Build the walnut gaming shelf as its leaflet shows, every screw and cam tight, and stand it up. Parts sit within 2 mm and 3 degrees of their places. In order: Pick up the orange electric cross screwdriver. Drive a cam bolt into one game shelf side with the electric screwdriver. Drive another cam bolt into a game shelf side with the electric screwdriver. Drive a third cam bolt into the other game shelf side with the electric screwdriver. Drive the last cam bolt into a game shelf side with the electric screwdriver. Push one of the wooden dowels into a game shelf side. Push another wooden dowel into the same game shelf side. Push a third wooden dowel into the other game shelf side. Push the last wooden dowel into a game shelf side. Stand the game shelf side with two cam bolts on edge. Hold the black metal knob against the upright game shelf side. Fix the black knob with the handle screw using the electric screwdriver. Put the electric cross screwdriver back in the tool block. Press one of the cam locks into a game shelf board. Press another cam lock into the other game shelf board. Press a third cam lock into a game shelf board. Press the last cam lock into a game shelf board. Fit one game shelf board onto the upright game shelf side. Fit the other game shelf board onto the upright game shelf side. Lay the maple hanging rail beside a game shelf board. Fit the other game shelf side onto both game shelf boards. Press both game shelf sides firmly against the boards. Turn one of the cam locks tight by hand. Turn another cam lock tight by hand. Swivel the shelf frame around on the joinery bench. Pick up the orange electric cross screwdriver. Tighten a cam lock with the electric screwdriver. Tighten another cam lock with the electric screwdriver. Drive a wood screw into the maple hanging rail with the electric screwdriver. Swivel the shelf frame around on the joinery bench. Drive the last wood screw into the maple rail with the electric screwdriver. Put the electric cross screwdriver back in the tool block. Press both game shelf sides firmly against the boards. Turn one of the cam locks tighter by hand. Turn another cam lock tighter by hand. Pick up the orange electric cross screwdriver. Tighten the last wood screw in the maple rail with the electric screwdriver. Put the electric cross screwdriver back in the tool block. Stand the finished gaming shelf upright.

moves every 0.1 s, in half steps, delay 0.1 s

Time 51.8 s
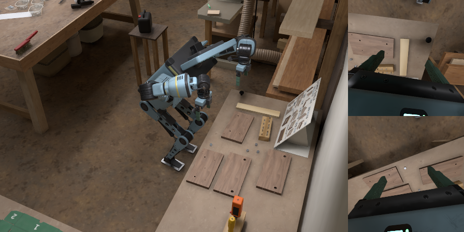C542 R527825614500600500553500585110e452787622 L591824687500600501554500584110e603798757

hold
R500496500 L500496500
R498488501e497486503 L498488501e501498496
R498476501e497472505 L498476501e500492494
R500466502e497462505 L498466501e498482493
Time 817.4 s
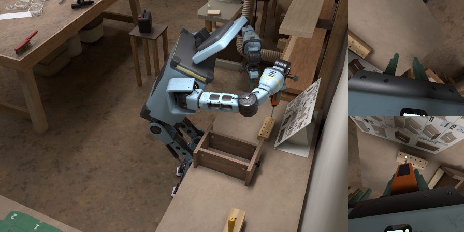C542 R632820635501600500509500400042e580781581 L606838689500600500489500599038e600773766

hold
hold
R500508500
R504518501
R508530502
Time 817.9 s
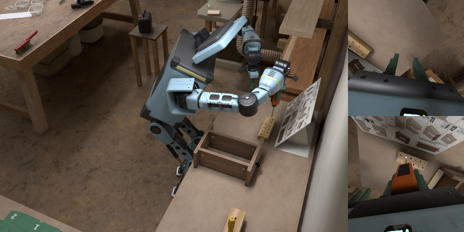C542 R633821635500600501509500400042e580782581 L606838689500600500489500599038e600773766

R508536502498500500500
R506530501
R502518500
R500506500
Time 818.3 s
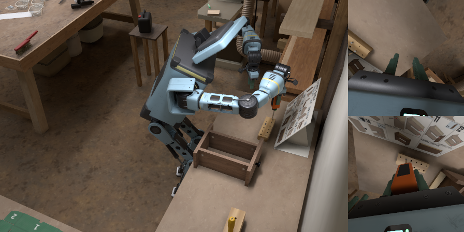C542 R634828635501600500509500400042e580786581 L606838689500600500489500599038e600773766

R500502500
R500500500
R500502500
R500506500
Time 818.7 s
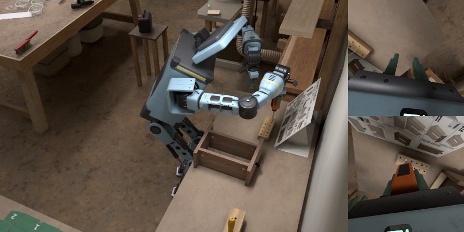C542 R634829635501600500509500400042e580786581 L606838689500600500489500599038e600773766

R500508500
R500506500
R498504500
hold
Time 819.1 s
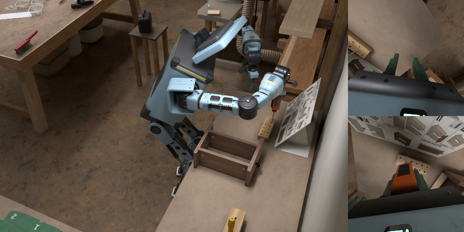C542 R634830635501600500509500400042e580787581 L606838689500600500489500599038e600773766

R500506500
hold
hold
hold
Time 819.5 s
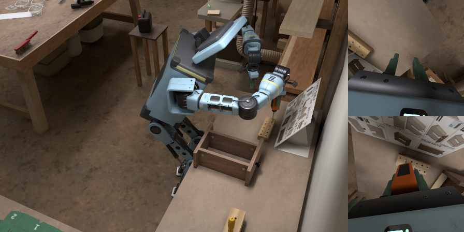C542 R634830635501600500509500400042e580787581 L606838689500600500489500599038e600773766

hold
hold
hold
hold
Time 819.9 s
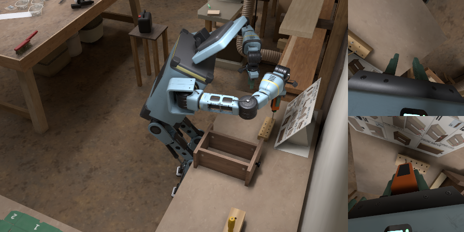C542 R634830635500600499509499400042e581787582 L606838689500600500489500599038e600773766

R502500500
R502492499
R500482498
R500472500
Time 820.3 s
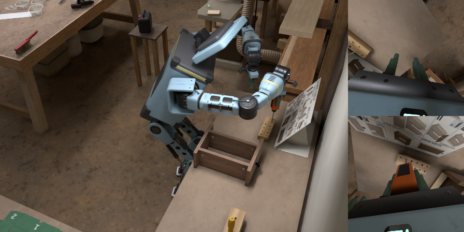C542 R634830635500600500509500400042e580786581 L606838689500600500489500599038e600773766

R500468502
R500466502
R500462500e499474504
R496458501e499474504
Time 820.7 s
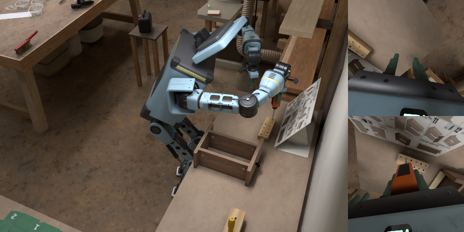C542 R634823636501600500509500400042e580782582 L606838689500600500489500599038e600773766

R479452509e493468496
R456456520e488456489
R428472532e488466483
R407492541e490488481
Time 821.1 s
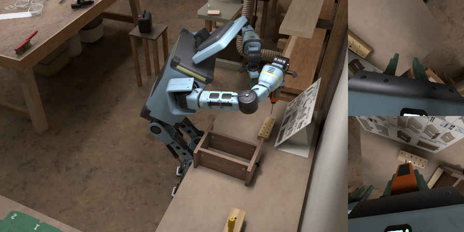C542 R629814638501600500509500400042e579776581 L606838689500600500489500599038e599772766

R405498542e495496488
R412496540e497496495
R433498531e500498500
R458498518500500500500e500496502
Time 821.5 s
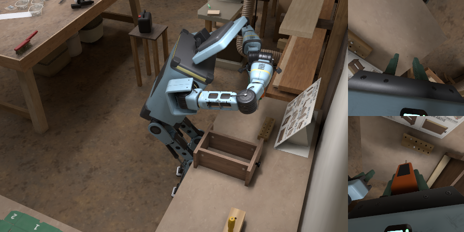C542 R608813648501600500509500400042e578774578 L606838689500600500489500599038e600773766

R481500510
hold
hold
hold
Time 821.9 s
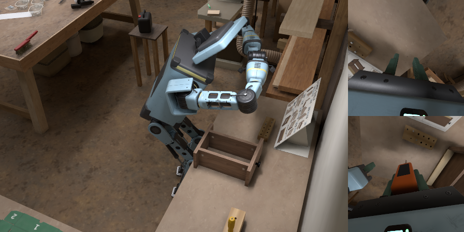C542 R604814649501600500509500400042e578774579 L606838689500600500489500599038e600773766

B500500496
B500500486
B500501472
R500498498 B500501458
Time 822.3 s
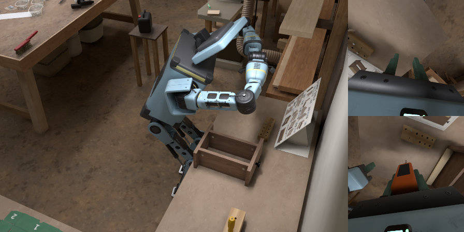C542 R603814647501600500506500400042e576774577 L606838686500600500492500600038e601773764

B501501447
B501502438
B501502431
B501502428
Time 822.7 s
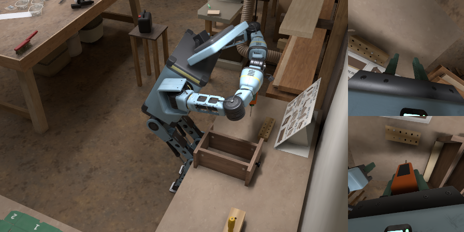C542 R597814629501600500489500401042e560774567 L607838668500600500509500600038e614773748

B501502428
B501502432
B501502439
B501502448
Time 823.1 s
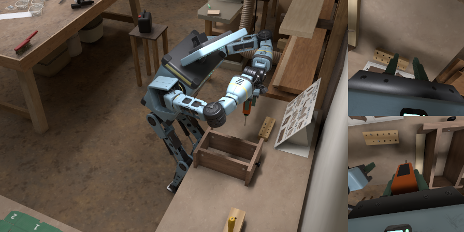C542 R586814610501600500468500405042e536774556 L603838645500600500530500595038e627773721

B500501460
B500501473
B500500488
hold
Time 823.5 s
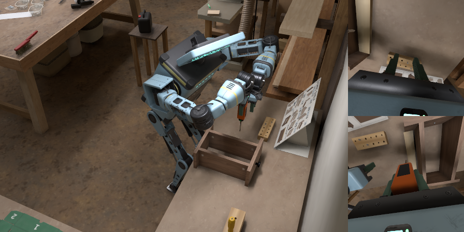C542 R578814601500600500458500409042e520774553 L599838634500600500541500591038e633773704

hold
hold
hold
hold
B494501500
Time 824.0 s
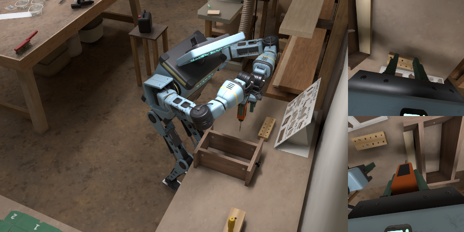C542 R578814601500600500458500409042e520774553 L600838634500600500540500591038e633773704

B483503500
B469505500
B456508501
B447509501
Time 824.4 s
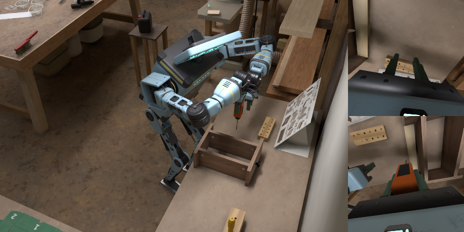C542 R571814610500600500458500409042e512774562 L592839644499600500540500592038e624773714

B443510501
B441510500
B444510500
B450509501
